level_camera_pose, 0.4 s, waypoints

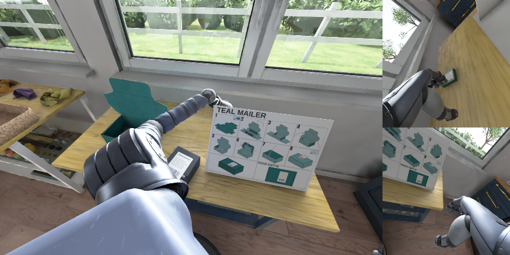R 422 437 -20, -10 99 11, 57 -3 82, 68, tips 15 5 124, 21 88 125, 4 89 125, -13 89 121, -27 90 109. L 199 541 621, 7 96 26, -98 10 -14, 73, tips 15 -3 124, 21 -90 126, 4 -91 125, -12 -91 122, -28 -93 108. Base. Head 58 45. Camera 1339, 0 71 71, 100 0 0
R606609245490599511557497582068t500500500i500500500m500500500r500500500l500500500 L550635405507596526402510486073t500500500i500500500m500500500r500500500l500500500 B500500500 E500500

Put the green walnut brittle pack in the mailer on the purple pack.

Rt501500500l500501500 L570633410503598521401501510072
